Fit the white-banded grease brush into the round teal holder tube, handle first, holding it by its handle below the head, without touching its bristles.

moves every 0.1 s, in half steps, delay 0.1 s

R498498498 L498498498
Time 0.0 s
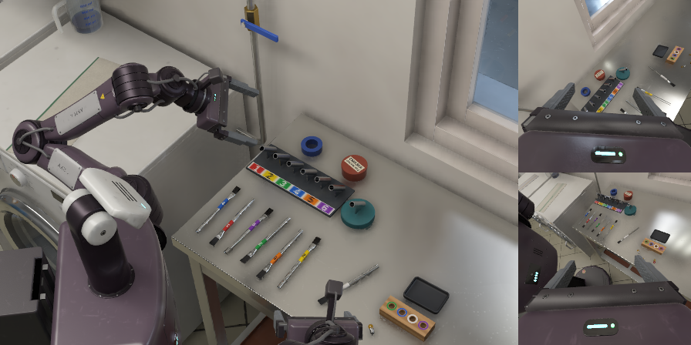C549 R501825449487567573599515503110e468809342 L477829576578561512494527404110e362828566

L507506496498498500500
L524518490497494503500
L542532484495492503500
L553544482493488506500
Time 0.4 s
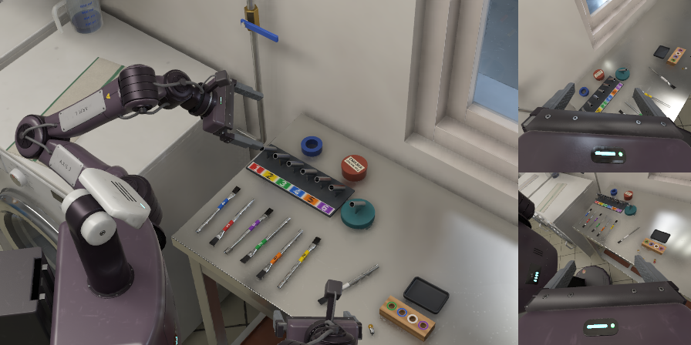C549 R501824449487567573599516503110e468809342 L481832574577563513497525403110e363827568

L562552476491486506500
R498500498 L571558468489484507500
L571560461489482507500
L570562455489482507460
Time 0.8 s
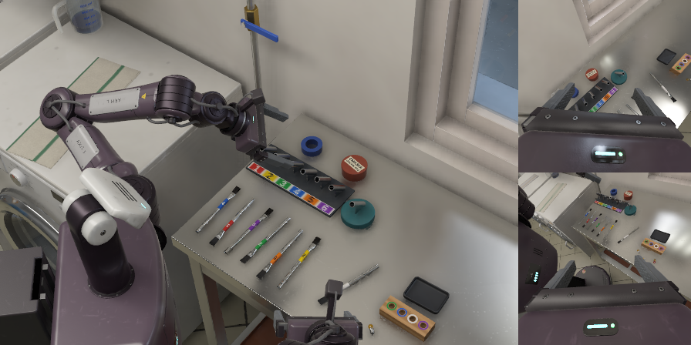C549 R501825449488567573599516503110e468809342 L496845569572568517506518402110e377820578

L566560448491482506460
L561560443491482506460
L544546451493486504500
L520524471497492503500
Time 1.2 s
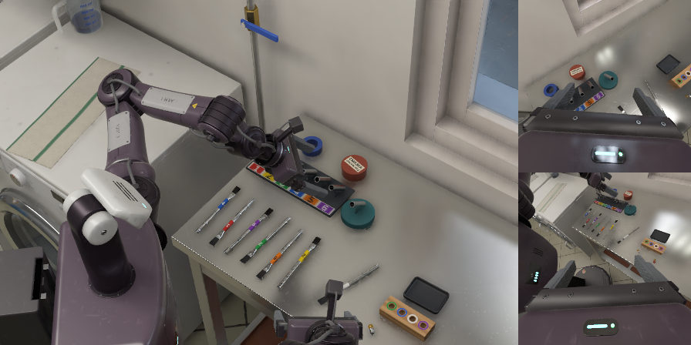C549 R501825449487567573599516502110e468809342 L512859557565573521519510402100e412821590

L505508485498496500460
L501504487498496500460
L503508485498498500463
Re500500502 L507508486498498500500e522494499
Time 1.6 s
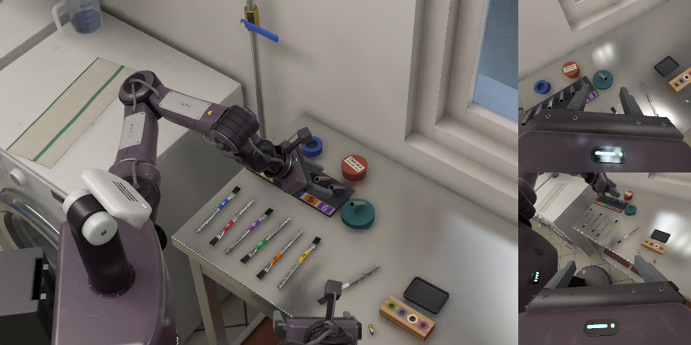C549 R500824449488567573599515503110e467809341 L513861554564574522522509403049e417822590

L506508490e520486498
Re500496502 L506504490500496500500e522482499
L504506489498496502500e524488497
L504506489e523488495
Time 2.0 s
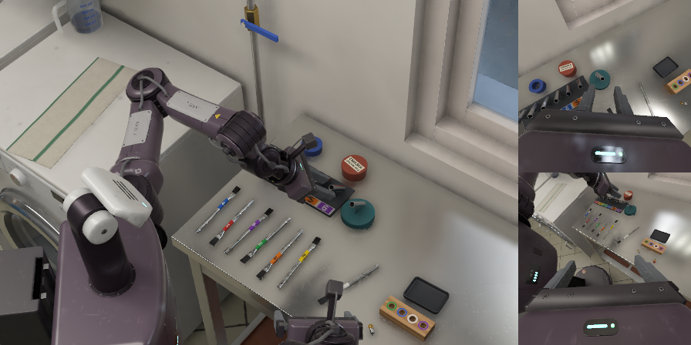C549 R501825449487567573599516503110e467809341 L515863552563574522524508403034e422820589

L504508489500498502500e522488497
L504506489500496500500
L503508487498496500500
L505510485
